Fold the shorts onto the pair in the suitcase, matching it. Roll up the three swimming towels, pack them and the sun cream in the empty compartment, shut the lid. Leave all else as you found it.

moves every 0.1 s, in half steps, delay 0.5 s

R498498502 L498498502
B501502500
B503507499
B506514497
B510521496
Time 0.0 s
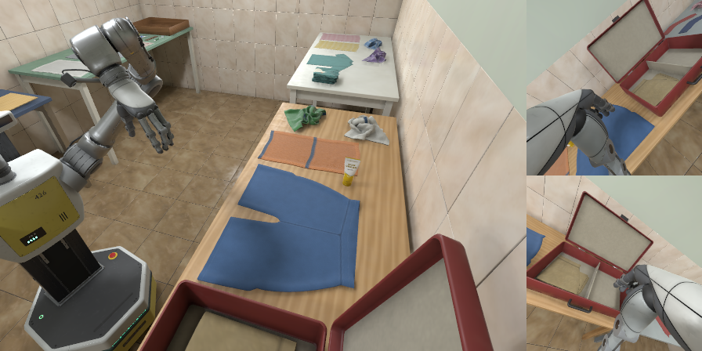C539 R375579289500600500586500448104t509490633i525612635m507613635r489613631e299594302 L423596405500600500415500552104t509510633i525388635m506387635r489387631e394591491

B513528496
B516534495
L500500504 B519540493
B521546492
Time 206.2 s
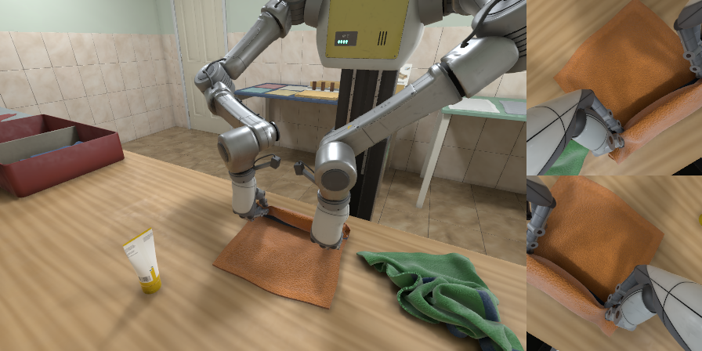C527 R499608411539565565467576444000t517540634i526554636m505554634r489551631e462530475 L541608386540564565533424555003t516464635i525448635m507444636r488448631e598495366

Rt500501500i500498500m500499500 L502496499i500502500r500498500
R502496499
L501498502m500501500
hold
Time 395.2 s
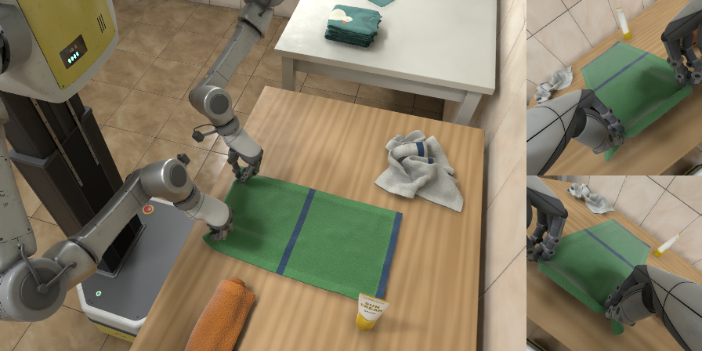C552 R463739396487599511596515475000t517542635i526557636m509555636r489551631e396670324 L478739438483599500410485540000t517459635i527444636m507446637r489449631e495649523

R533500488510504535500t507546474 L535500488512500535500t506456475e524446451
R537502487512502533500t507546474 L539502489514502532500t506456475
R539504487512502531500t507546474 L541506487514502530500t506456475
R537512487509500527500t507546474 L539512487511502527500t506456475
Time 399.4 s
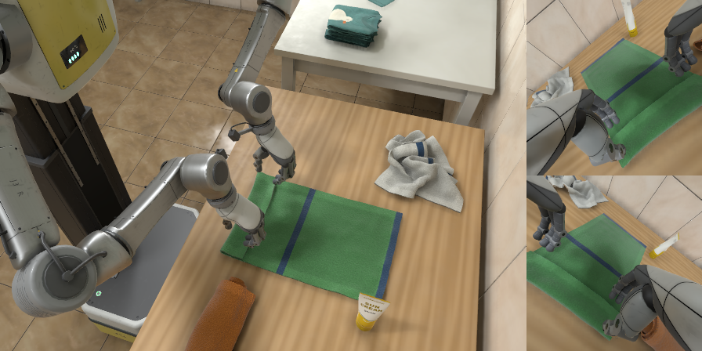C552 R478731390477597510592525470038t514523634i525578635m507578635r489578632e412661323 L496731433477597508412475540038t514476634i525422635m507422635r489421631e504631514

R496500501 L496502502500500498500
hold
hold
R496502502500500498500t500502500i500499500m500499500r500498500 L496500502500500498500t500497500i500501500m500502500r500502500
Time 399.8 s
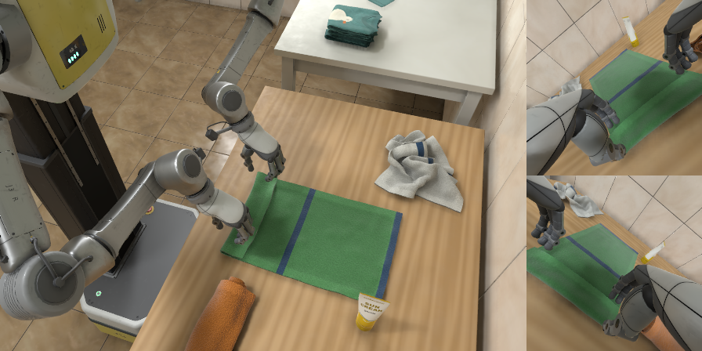C552 R473732391493600503595508469038t514523634i525578635m507578635r489578632e405666324 L490732436493600503409492541038t514476634i525422635m507422635r489421631e501639518

R496504502498500496500t501505500i500496500m500495500r500494500 L494504501499500496500t501494500i500504500m500505500r500505500
R494508501497502494500t501505500 L494508501497498494500m500505500
R494514499497504490500t501504500i500496500m500495500 L494512501497496490500i500504500m500505500r500504500
R494520501497504488500t500503500i500498500m500499500 L492518501495496489500t500498500i500501500m500501500
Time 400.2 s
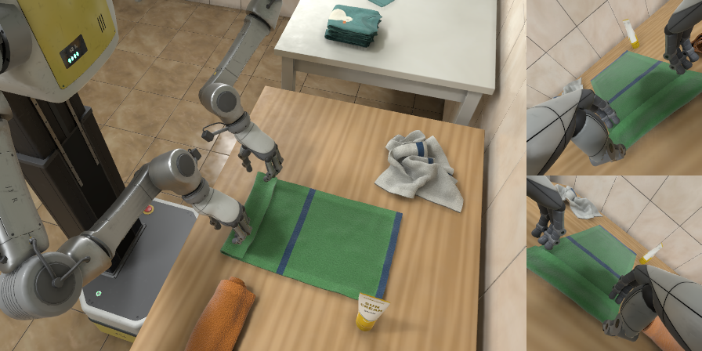C552 R472733392495600502595505468038t514523634i525578635m507578635r489578632e404667324 L490733436495600502409495541038t514476634i525422635m507422635r489421631e500641518

R492522501496504486500t501513497i499493499m500497499 L492524503494494487500t501490498i500505499m500503499e485534494
R492526501497504488500t500501500i500498500m500499500 L494526503495494489500t500501500i500502500m500501500
R496526502497502490500t500506498i500496499m500497499 L494526501497498492500t500496499i500502500m500502500
R498526502497502494500t499494502i500502501m500501501 L498526502498498496500t499505501i500499501m500499501
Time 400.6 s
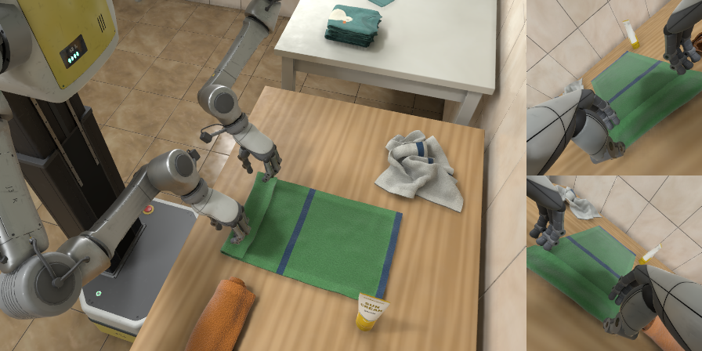C552 R472734392498600501595502468031t515527634i525575635m507574635r489573632e402668325 L489734436498600501409498541030t515471634i525425635m507426635r489426631e499643518

R498522500e503504506 L498524502m500499500
R498518500t499495501 L498518500500500498500
R498512500 L498512500
L498504500
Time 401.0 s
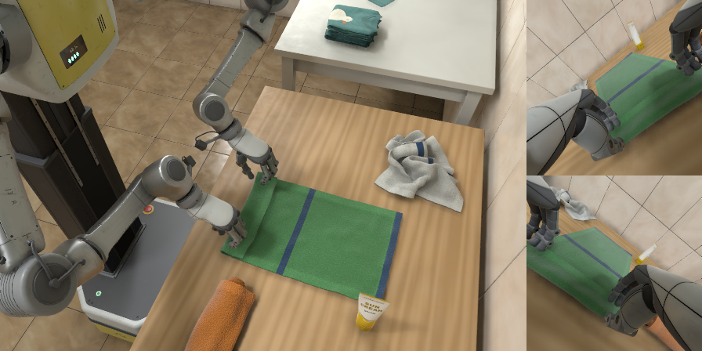C552 R471739391507600498593493465018t516536633i524570635m507571635r489572632e398673327 L488739436507600497407507537020t516465633i525429635m507429635r489427631e496650517

hold
hold
R502502500499500496500t500502500i500497500m500498500r500498500 L502502502498500498500t500498500i500502500m500501500r500502500
R502502502497500492500t501505500i500494500m500495500r500494500 L502502502497500494500t501495500i500505500m500504500r500505500
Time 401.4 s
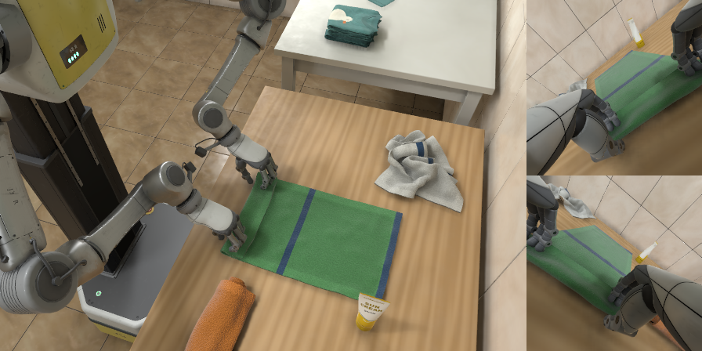C552 R471744391509600497593490464025t515530634i524572636m507572635r489572632e397675329 L488744436509600497407510536025t515470634i525428636m507428635r489427631e493654516

R502500502497500492500i500494500m500495500 L502500500497500490500i500505500
R502500500497500492500t501504500i500494500m500495500r500494500 L502500500497500490500t501496500i500505500m500504501r500505500e497506494
R502502500497500492500t501503500i500493499m500495500r500494500 L502502500497500490500t501496500i500506499m500504500r500505500
R502502500497500490500t501503500i500493499m500495500r500494500 L504502499497500490500i500506500m500504500r500505500
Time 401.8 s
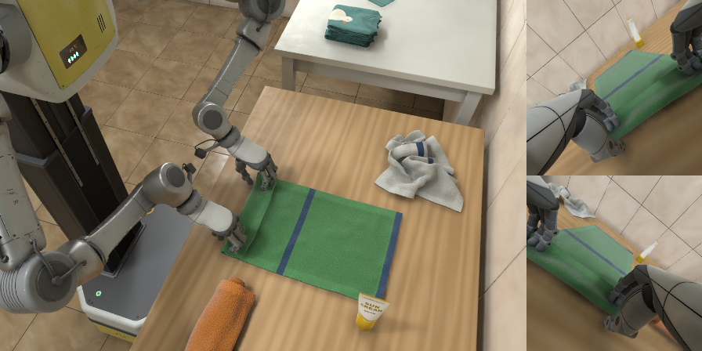C552 R471745391509600497593490464026t515530634i524572636m507572635r489572632e397675329 L488745436509600497407510536026t515470634i524428636m507428635r489427631e493655516

R504500499497500490500t501503500i500494499m500495500r500494500 L504500499497500492500t501496500i500505500m500505500r500505500
R504500499497500492500t501504500i500495500m500495500r500494500 L502502500497500492500t501496500i500505500r500505500
R502500500497500494500i500495500m500495500r500494499 L502502500497500494500t501495500i500506500m500505500r500505500
Rt501505500i500495500m500494500r500494499 Lt501495500i500506500m500505500r500505500
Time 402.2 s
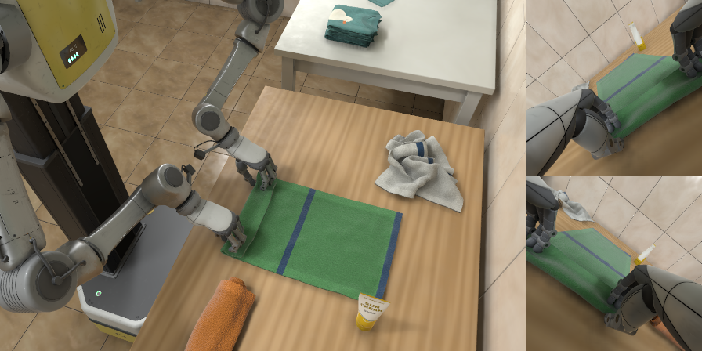C552 R472745391515599494592484465015t516535634i524565636m506566635r489566632e396676330 L489745436515599494408516536016t516465634i525433636m507433635r489433631e492656516

Rt501506500i500494499m500494499r500494500 Lt501494500i500507499m500506500r500505500
Rt500502500i500494499m500493499 Lt500498499i500508498m500506499r500505500
Rt501511497i499494498m500495498 Lm500507499r500505500
Rt503528489i496485494m499490495 Li499503499m500508499
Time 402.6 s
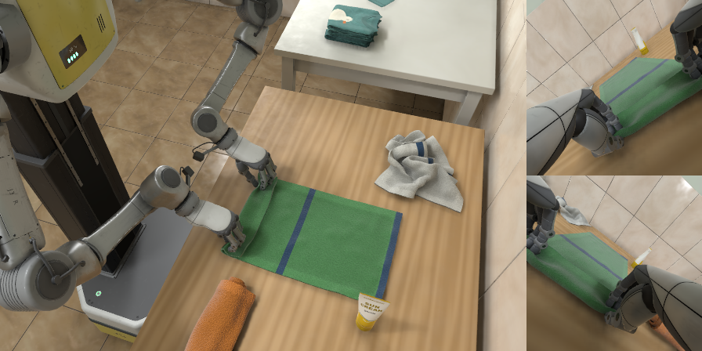C552 R473745391521598492591478465008t516536634i525560635m506561635r489560632e395677331 L490745435521598492409522535009t516463634i525439636m507437635r489438631e491658516

Rt506543479i494478489m499486492 Lt501489497i498506498m499504498
Rt506546475i493476487m498485491 Lt503472490i496514494m499508495
Rt506545475i493476487m498485492 Lt506457480i494522489m498512492
Rt506544476 Lt507454475i492524487m499515491
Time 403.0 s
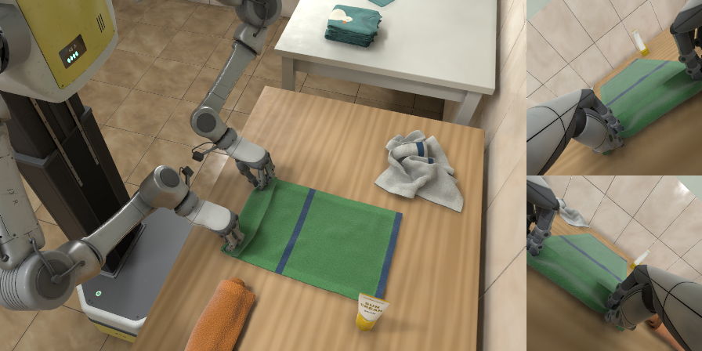C552 R473745391523597491591476465003t516537636i525555636m507558637r489553632e395678331 L491745435522597491410524535004t516462636i526443637m507441637r489444632e491658516

Rt506544476 Lt506455475
Rt506543476 Lt506457476i492525487m499515492
R502498498502500504500t506543476 L500498500501500504500t506458477
R504492498503500510500t506543476 L502494498503500510500t506458477
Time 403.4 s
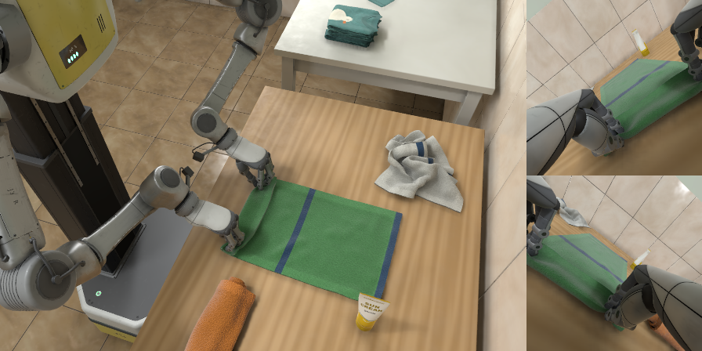C552 R473745391522597491591476465000t517539635i525553635m508557636r489551632e395678331 L491745435522597491410524535002t516463635i526446636m507443637r489448632e491658516

R506486497506500515500t506543476 L506488497506500515500t506457476i491526486m495516492
R508482497509500521500t506543476e526476485 L508482497509500521500t506457476e524460497
R511478495509500525500t506543476e536470481 L512480497511500527500t506457476e529450492
R515476494510500529500t506543476e542466483 L515478494512500531500t506457477e531444492
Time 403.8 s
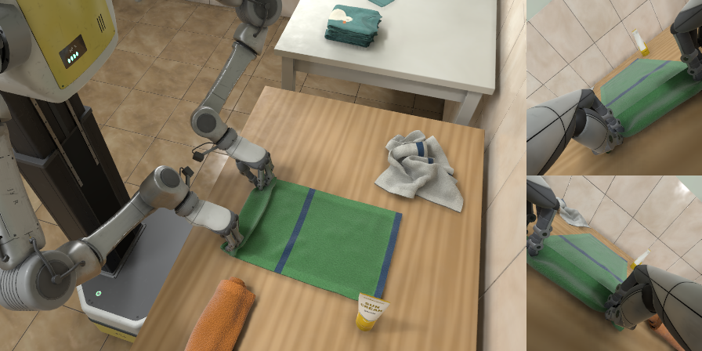C552 R473745391522597491591476465000t517541634i525554636m504554635r489551632e395678331 L491745435523597491410524535000t517459634i526446636m510442636r489448632e491658516

R515482494512500533500t506543476 L515480492512500531500t506457477e529444488
R517486494512500533500t506543476 L517486494512500531500t506457477
R521488491512500533500t506543476 L521490491512500533500t506457476
R523490491512500533500t506543476 L525490491514500532500t506457476
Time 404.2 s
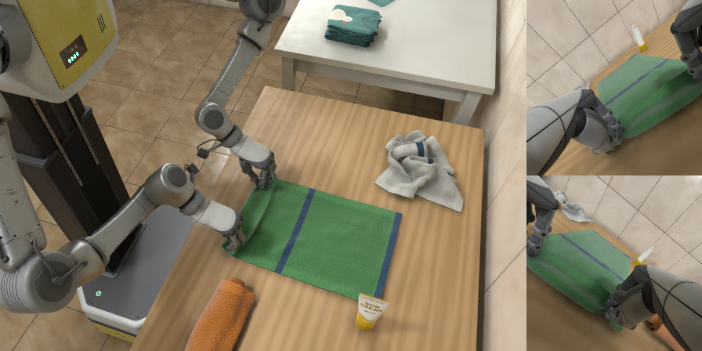C552 R474743390511599496593488464000t517541634i526554636m504554635r489551632e398674329 L492743435512599495408513536000t517459634i526446636m510443636r489449632e494653516

R525494491512500533500t506543476 L527492491514500532500t506457476
R527496489512500533500t506543476 L527494489512500533500t506457476e519450455
R529496488512500533500t506543476 L527496489512500533500t506457476
R531498488512500533500t506543476 L531498490514500530500t506457476
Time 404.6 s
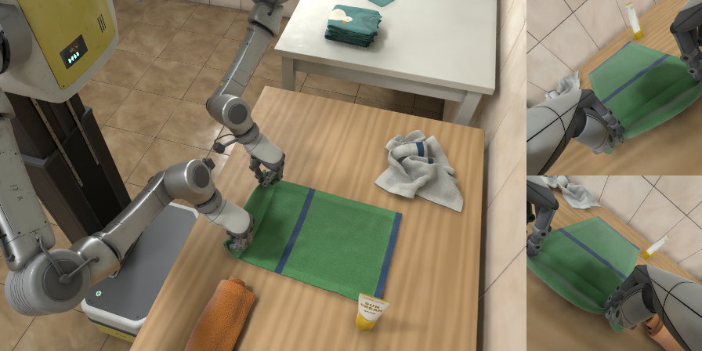C552 R477739389488599505593513465000t517541634i526554636m504553635r489551632e407667326 L494739434488599505408487536000t517459634i526445636m510442637r489449632e500642514

R533502488512500531500t506543476 L533504490514500530500t506457476
R531508490512500531500t506543476 L533508488512500531500t506457476
R529510490509500527500t506543476e553484534 L527508489511500527500t506457476
R523508491509500521500t506543476 L521508491509500523500t506457476
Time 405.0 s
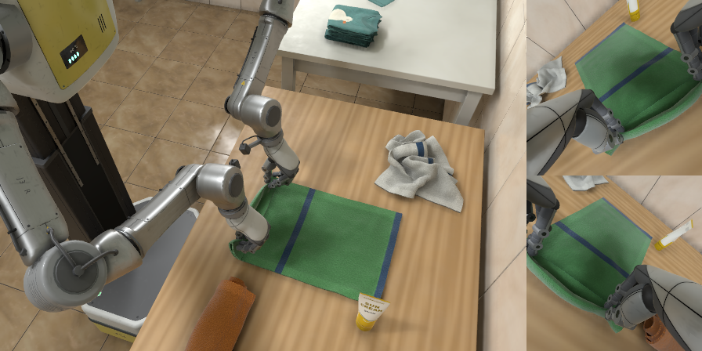C552 R482738387464592514586539467000t517541634i526554636m504553634r489551632e417660326 L499738432464592514414461534000t517459634i526445636m510442637r489449632e504631507

R517506494506500515500t506543476 L515508494506500517500t506456476
R512506497503500512500t506543476 L510506497505500511500t506456476
R506502499t506543476 L504502498t506456476
Rt506543476 Lt506456476
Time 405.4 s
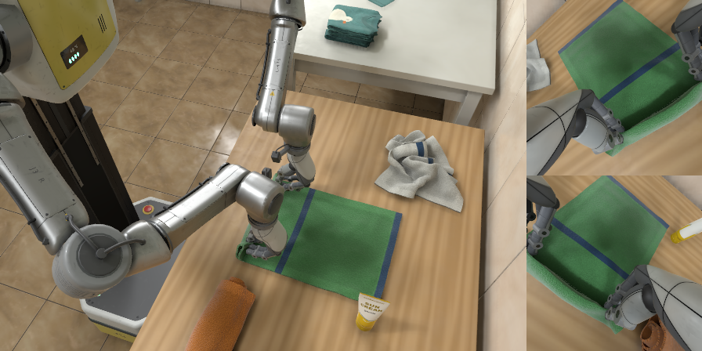C552 R488739385442579522573562472000t517541634i526554636m504553634r489551632e428656330 L506739429443579522427439529000t517459634i526446636m510442637r489449632e505626495

Rt506543476 Lt506456476
Rt506543476 Lt506456476
Rt506542477i493476487r500501500 Lt506457476
R498498500t504531485i495485493m501495497r500505500 L500498502t504468485i494517492m496510494r500495500
